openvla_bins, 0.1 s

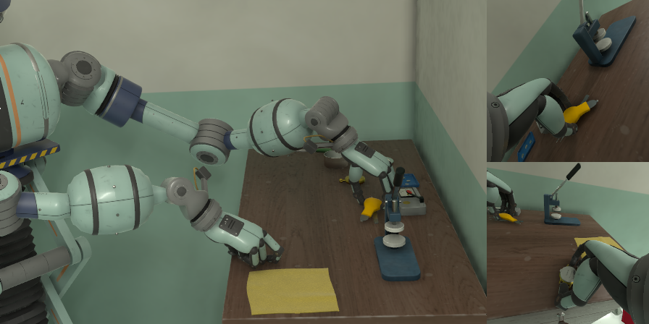R 26 193 1430, 26 71 66, 87 12 -47, 26, tips 20 19 106, 18 76 106, 6 45 64, -10 44 56. L 279 85 1588, 15 86 48, -88 -11 47, 33, tips 15 -22 124, 21 -71 126, 4 -70 125, -12 -64 122. Camera 680, -6 -93 -35

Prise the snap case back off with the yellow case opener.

128 128 128 128 128 128 30 128 128 128 128 128 128 128 128 128 128 128 128 128 129 128 128 128 128 48 128 128 128 128 128 128 128 128 128 128 128 128
